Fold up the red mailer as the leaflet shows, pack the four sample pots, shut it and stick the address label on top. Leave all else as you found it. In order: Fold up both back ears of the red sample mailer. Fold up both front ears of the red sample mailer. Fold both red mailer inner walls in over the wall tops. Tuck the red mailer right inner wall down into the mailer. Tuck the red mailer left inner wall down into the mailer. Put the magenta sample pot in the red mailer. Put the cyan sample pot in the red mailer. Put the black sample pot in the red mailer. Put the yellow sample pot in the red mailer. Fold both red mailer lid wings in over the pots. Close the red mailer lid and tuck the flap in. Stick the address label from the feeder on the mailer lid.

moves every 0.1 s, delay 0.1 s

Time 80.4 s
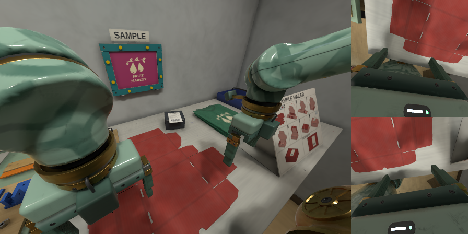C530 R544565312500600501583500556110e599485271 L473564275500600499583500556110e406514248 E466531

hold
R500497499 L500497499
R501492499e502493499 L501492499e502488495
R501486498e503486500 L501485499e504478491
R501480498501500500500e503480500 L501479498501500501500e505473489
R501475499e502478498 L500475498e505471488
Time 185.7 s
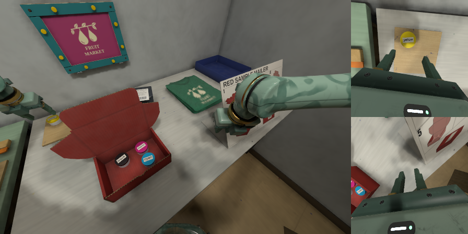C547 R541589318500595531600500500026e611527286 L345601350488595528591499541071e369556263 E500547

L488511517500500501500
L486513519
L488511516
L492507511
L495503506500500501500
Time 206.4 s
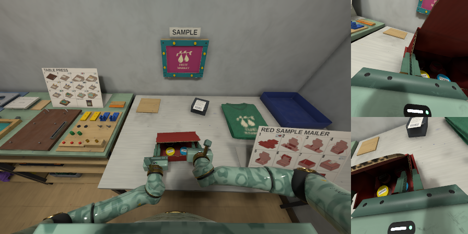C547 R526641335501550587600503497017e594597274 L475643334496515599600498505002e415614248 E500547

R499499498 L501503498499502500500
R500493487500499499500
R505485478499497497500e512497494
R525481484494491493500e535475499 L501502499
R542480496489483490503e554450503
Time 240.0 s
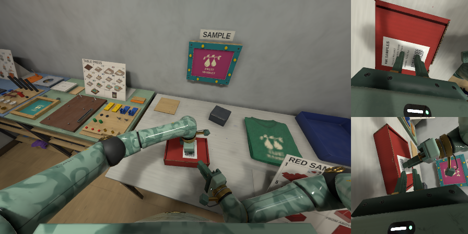C547 R527638307460527588503405531016e610587271 L521650329518598501491503400028e447587296 E500547

R524487498500500500518 L496477499501500500503
R533481497 L480468500
R537479496500500500506 L461470500500500500504
R532481497 L448478500
R524486499 L442486500499500500503
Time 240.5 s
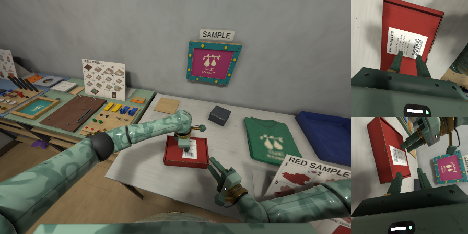C547 R542630306460527588503405531040e624572263 L509638329518598503491504401035e429583299 E500547

R512493499 L441490500
L443490500
R500500500 L452492500
R500500500 L466494500
L482497500
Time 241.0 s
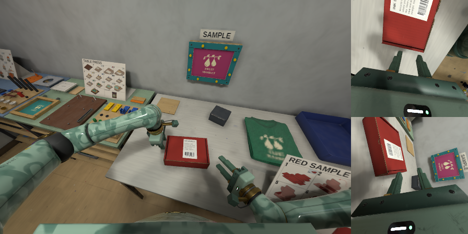C547 R546627305460527588503405531040e626569260 L480633329518598502491504401038e406579294 E500547

L494499500499500500503
hold
L500499500
hold
hold
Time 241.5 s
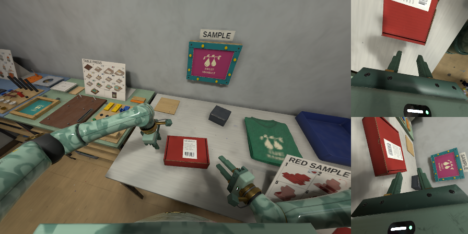C547 R546627305460527588503405531040e626569260 L478633329518598502491503400041e404579293 E500547

hold
hold
hold
hold
hold
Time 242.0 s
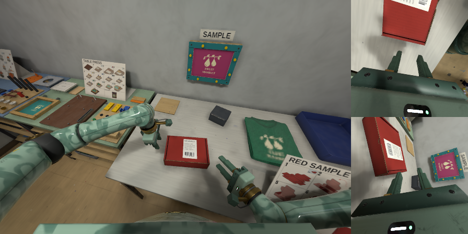C547 R546627305460527588503405531040e626569260 L478633329518598501491503400041e404579293 E500547

hold
hold
hold
hold
hold
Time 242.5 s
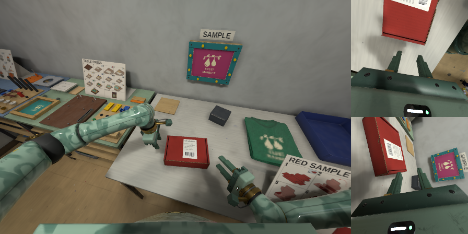C547 R546627305460527588503405531040e626569260 L478633329518598501491503400041e404579293 E500547

done
